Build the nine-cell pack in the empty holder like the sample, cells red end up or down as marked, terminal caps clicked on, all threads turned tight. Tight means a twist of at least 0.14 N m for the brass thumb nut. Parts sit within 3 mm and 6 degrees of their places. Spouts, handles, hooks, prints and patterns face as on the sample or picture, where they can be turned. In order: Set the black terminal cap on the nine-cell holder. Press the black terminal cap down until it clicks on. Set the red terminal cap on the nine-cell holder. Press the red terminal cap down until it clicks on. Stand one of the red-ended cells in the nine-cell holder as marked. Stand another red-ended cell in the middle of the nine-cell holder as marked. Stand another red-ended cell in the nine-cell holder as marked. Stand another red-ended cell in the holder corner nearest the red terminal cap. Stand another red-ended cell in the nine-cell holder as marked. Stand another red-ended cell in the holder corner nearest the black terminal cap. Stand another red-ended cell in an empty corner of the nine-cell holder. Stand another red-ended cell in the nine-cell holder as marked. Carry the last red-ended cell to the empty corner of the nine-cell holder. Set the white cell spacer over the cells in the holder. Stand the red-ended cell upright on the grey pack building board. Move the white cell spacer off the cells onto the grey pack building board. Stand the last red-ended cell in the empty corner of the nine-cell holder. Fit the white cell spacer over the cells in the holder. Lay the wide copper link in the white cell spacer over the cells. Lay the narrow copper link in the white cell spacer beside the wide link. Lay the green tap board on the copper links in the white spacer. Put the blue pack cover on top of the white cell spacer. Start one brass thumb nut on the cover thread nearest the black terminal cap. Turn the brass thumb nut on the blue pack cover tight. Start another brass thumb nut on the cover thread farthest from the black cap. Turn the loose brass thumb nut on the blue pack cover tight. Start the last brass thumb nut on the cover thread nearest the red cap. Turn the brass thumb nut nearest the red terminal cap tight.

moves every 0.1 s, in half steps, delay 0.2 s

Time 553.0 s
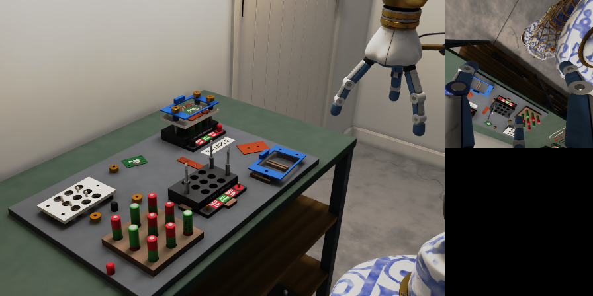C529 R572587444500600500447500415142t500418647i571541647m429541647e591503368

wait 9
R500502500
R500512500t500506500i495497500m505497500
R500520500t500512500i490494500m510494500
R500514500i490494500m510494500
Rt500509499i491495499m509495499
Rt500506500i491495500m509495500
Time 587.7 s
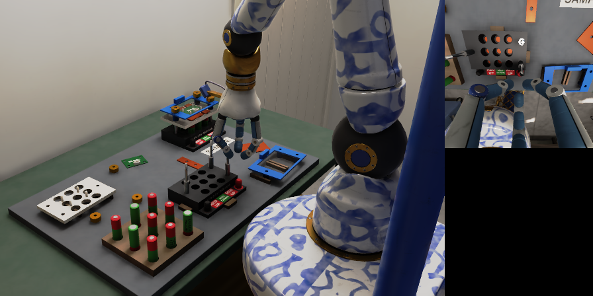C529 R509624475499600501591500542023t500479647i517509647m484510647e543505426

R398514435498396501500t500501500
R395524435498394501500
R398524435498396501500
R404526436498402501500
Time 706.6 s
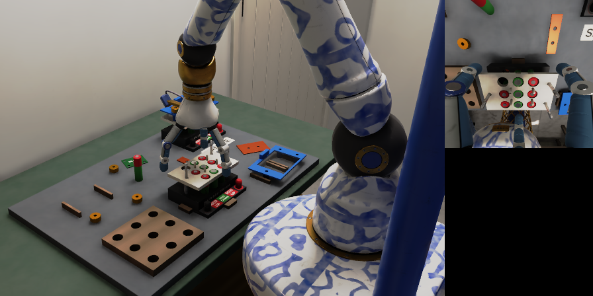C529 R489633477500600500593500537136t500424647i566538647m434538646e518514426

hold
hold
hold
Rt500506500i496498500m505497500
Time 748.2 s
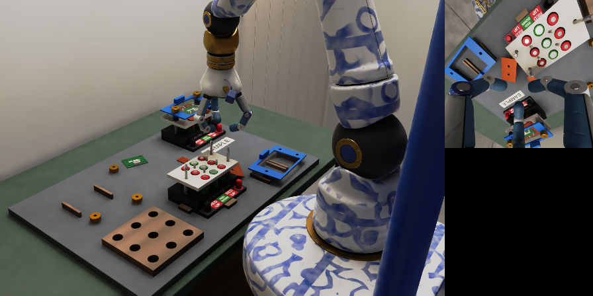C529 R499622492500600501402500519038t500470633i524511631m478513630e537510439

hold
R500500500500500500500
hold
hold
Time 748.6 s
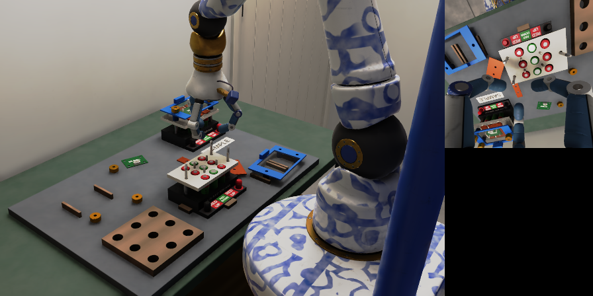C529 R494621486500600500400500493045t500469632i526515633m474515632e537509437

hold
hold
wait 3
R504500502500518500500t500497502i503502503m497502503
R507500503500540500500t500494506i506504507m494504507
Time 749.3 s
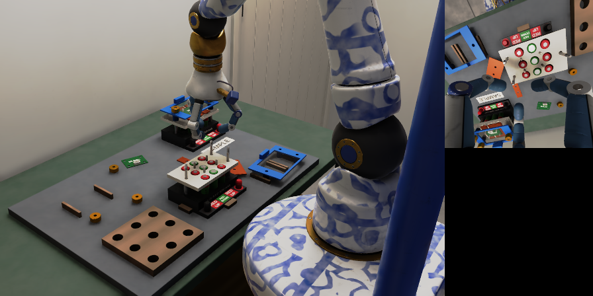C529 R494621486500600500400500493045t500469632i526515633m474515632e537509437

R510500505500564500500t500493506
R514500507500584500500t500495505i504502504m496502504
R515500509500596500500
R515500509500600500500
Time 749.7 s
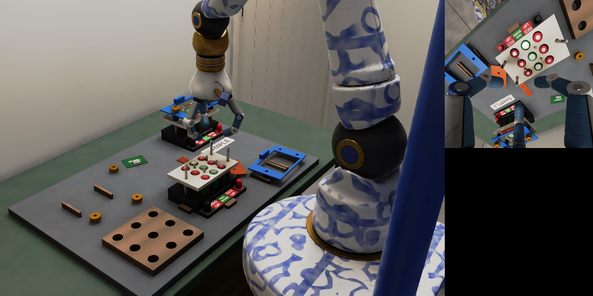C529 R496621487500600500404500530058t500463638i532519639m468519639e537509436

R517502508500602500500
R517502508500602500500
R517500508500602500500
R517500508500602500500
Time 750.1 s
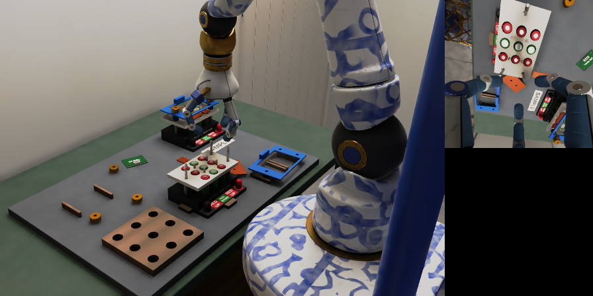C529 R499621489500600500451500587059t500462640i533519639m467519639e536509435

R517500508500602500500
R515502509499604498500
R515502509499604498500
R517500508502602499500
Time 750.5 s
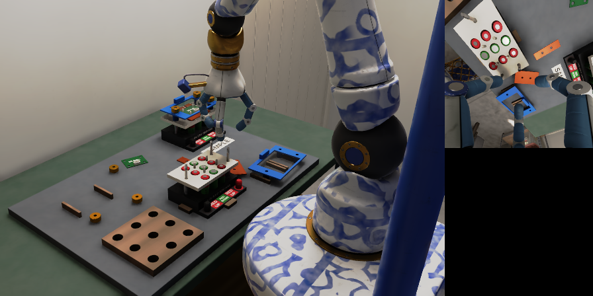C529 R503621491500600500537500593059t500462640i533519639m467519639e535509434

R517500508502602499500
R517502508500602500500
R515508509500602500500
R515514509500600500500
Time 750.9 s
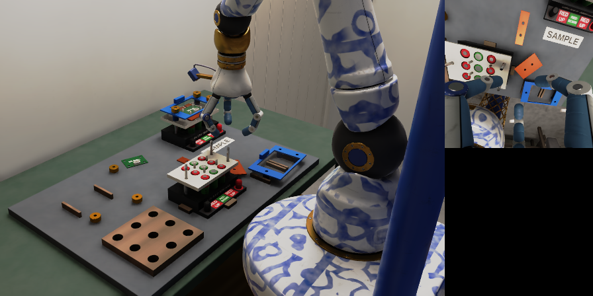C529 R507622493500600500591500540059t500462640i533519639m467519639e533509433

R514534507500586500500
R510552505500566500500
R506550501501536497500
R503536501
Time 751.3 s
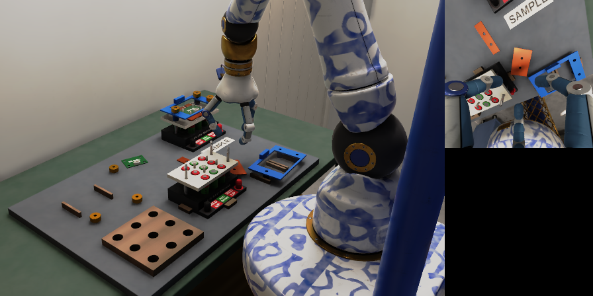C529 R510627494499600500598500482059t500462640i533519639m467519639e530511435

R500522500500500500500
R500512500
R500506500
R500504500
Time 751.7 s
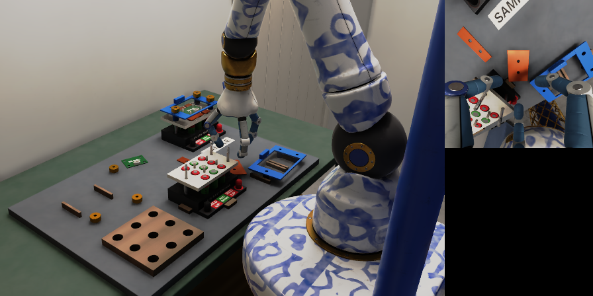C529 R510634494500600500596500472059t500462640i533519639m467519639e524514439

hold
hold
hold
R503500505507492503500
R507504510516484506500
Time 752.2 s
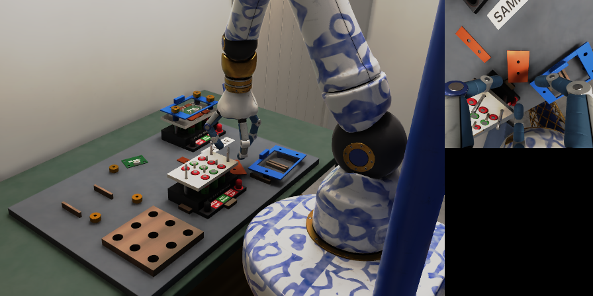C529 R510635494500600500596500472059t500462640i533519639m467519639e524514439

R508520512519480507500
R505534511516480506500
R504532507509488503500
R504520502
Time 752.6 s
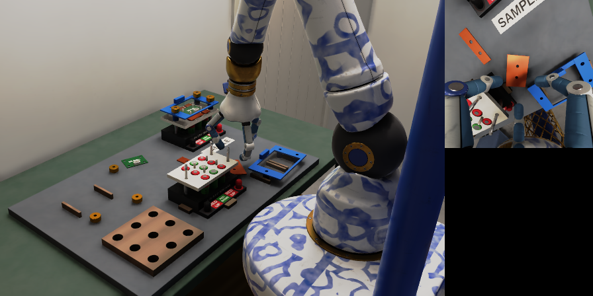C529 R511637496496600509598505482059t500462640i533519639m467519639e526513439

R500512500
R500510500
R500506500
R500502500
